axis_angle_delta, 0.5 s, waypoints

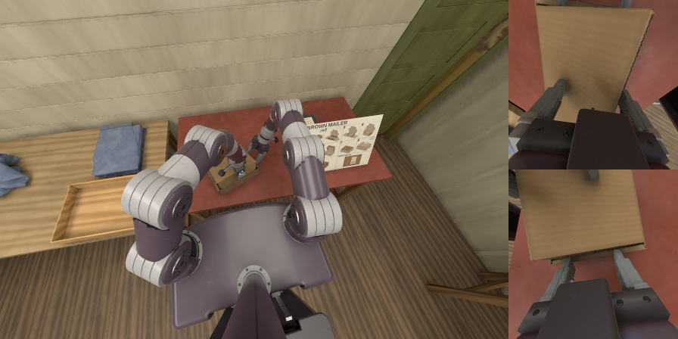R 496 -134 85, -16 46 -87, 95 31 0, 70. L 428 -22 107, 22 8 -97, -93 -30 -23, 94. Base. Camera 1 -17 910, 44 -11 -89, -24 -97 0

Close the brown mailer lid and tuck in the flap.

right position: 0.5 -1.4 2.1; rotation: -0.86 -0.36 -0.35 1.3; gripper: 7.0
left position: -1.9 -0.7 -2.1; rotation: -0.32 0.95 0.01 15.8
base: 0.0 0.0 0.0
